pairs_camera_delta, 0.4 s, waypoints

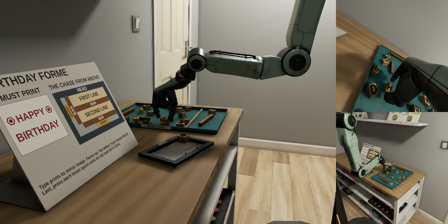R -15 13 1222, -3 96 27, -83 -17 54, 22, tips 19 28 149, 20 85 150, 8 52 90, -13 48 80. Base. Camera 349, 0 -97 -24

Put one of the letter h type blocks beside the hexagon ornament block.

position x=+1 y=+6 z=+2 rotation rx=-0.1 ry=+0.0 rz=+0.1 thumb thumb_x=+0 thumb_y=+0 thumb_z=+0 index index_x=+0 index_y=+0 index_z=+0 middle middle_x=+0 middle_y=+0 middle_z=+0 ring ring_x=+0 ring_y=+0 ring_z=+0
